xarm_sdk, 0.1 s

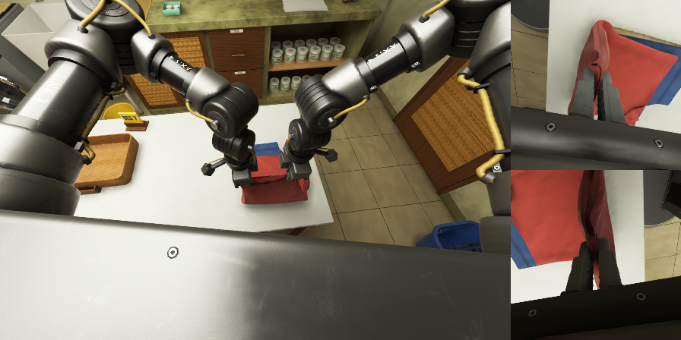R 391 -81 245, -1 5 -100, -98 -22 0, 8. L 361 61 244, 1 -6 -100, 98 22 -1, 7. Base. Head 5 62. Camera 115 6 784, 47 4 -88, 9 -100 0
right.set_servo_cartesian([391.1, -80.5, 244.7, 180.0, 2.9, -77.6])
right.set_gripper_position(63)
left.set_servo_cartesian([360.7, 60.6, 244.2, -179.7, 3.4, 102.5])
left.set_gripper_position(51)
base.move(0.0, 0.0, 0.0)
head.move(4.9, 62.1)

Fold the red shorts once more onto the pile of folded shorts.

right.set_servo_cartesian([413.8, -74.6, 235.5, 180.2, 2.8, -77.6])
right.set_gripper_position(33)
left.set_servo_cartesian([383.3, 67.5, 235.0, -179.9, 3.4, 102.5])
left.set_gripper_position(46)
base.move(0.1, 0.0, 0.0)
head.move(4.8, 62.0)
